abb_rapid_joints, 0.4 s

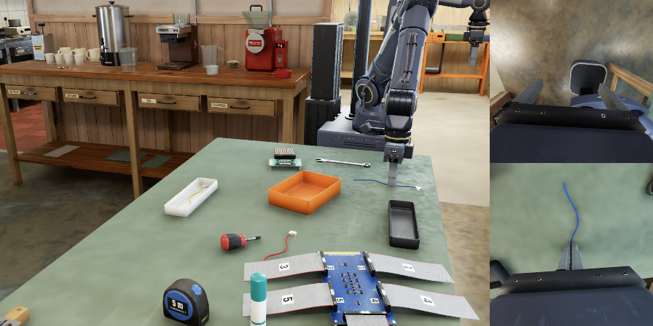R joints 32 23 -50 107 21 39 90, 170 -573 12, 0 0 -100, 2 100 0, 1. L joints -8 2 1 101 -20 81 13, 371 247 256, 0 0 -100, 0 -100 0, 110. Torso joints 508. Base. Camera 250 -1838 496, -36 87 -33, 92 38 0
T_ROB_R: MoveAbsJ [32.1,23.2,-50.4,106.9,21.1,39.4,90.1], vmax, fine, tool0;
T_ROB_R: g_MoveTo 1.4;
T_ROB_L: MoveAbsJ [-7.8,1.6,1.3,101.0,-20.0,81.3,12.8], vmax, fine, tool0;
T_ROB_L: g_MoveTo 110.0;
Set_torso [508.0];
Set_base [0.0,0.0,0.0];

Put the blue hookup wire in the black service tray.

T_ROB_R: MoveAbsJ [32.1,23.3,-50.4,106.8,21.1,39.5,90.1], vmax, fine, tool0;
T_ROB_R: g_MoveTo 7.9;
T_ROB_L: MoveAbsJ [-7.8,1.6,1.4,101.0,-20.0,81.4,12.9], vmax, fine, tool0;
